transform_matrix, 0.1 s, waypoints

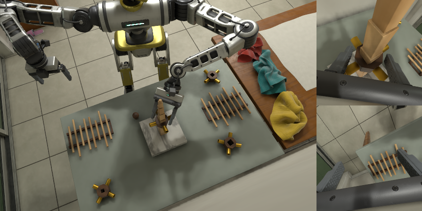R 277 -374 251, 0 0 -100, 0 100 0, 110. L 500 59 195, 70 -41 -58, -50 -86 0, 66. Base. Camera 810 37 1005, -42 2 -91, 12 99 -4
right matrix: -1.000 0.000 0.000 0.277 0.000 1.000 0.000 -0.374 0.000 0.000 -1.000 0.251; gripper: 0.110
left matrix: 0.503 -0.504 0.702 0.500 -0.294 -0.864 -0.410 0.059 0.813 0.000 -0.583 0.195; gripper: 0.066
base: 0.000 0.000 0.000

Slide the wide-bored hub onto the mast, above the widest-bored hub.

right matrix: -1.000 0.000 0.000 0.276 0.000 1.000 0.000 -0.375 0.000 0.000 -1.000 0.251
left matrix: 0.507 -0.504 0.700 0.472 -0.293 -0.864 -0.410 0.072 0.811 0.002 -0.585 0.225
base: 0.001 0.000 0.000
